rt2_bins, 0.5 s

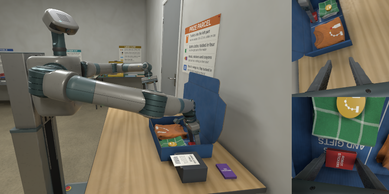R 791 -106 781, 26 0 -97, 0 100 0, 89. L 606 324 971, 14 -47 -87, -97 9 -21, 52. Base. Camera 386 -908 1302, 13 96 -26, 99 -13 1

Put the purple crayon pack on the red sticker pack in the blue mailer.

0 120 128 154 127 127 128 69 128 128 128 128 128 128 151 128 128 128
